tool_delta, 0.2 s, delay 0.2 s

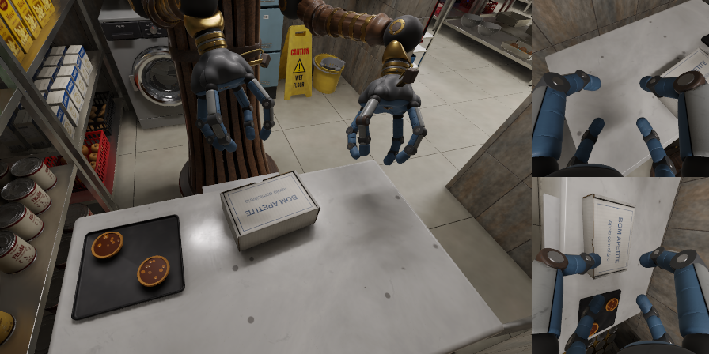R -39 378 436, 31 79 -53, -33 -44 -84, 88, tips 0 -54 179, 54 0 179, 0 53 179, -54 0 179. L 282 414 436, -17 66 -73, -79 -53 -29, 88, tips 0 54 179, 54 0 179, 0 -54 179, -54 0 179. Base. Camera 595, 3 76 65, 100 -4 0

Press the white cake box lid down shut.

done
